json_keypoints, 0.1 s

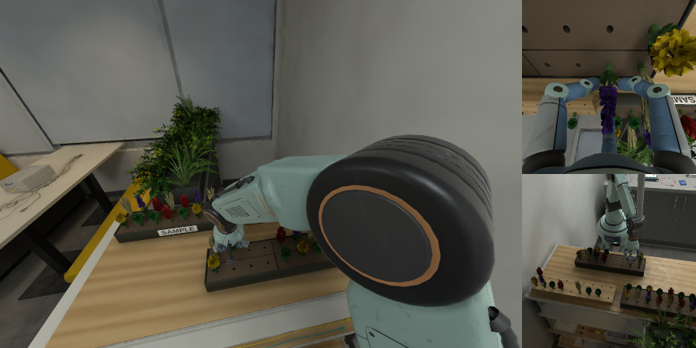R 461 219 124, 31 -2 -95, 49 86 14, 30, tips 0 -24 145, 19 12 145, -20 12 145. Base. Camera 60 193 660, 83 -16 -54, -19 -98 0
{"arm": {"points": [423.9, 221.1, 238.3, 448.3, 197.7, 120.4, 472.9, 240.9, 127.7], "thumb": [0.0, -23.6, 145.2], "index": [19.5, 12.2, 144.8], "middle": [-19.6, 11.7, 145.5]}, "base": [0.0, 0.0, 0.000]}

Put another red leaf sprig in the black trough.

{"arm": {"points": [424.1, 222.1, 248.3, 448.5, 198.7, 130.4, 473.1, 241.8, 137.7], "thumb": [0.0, -23.4, 145.1], "index": [19.3, 12.0, 144.7], "middle": [-19.6, 11.8, 145.4]}, "base": [0.1, 0.1, 0.000]}
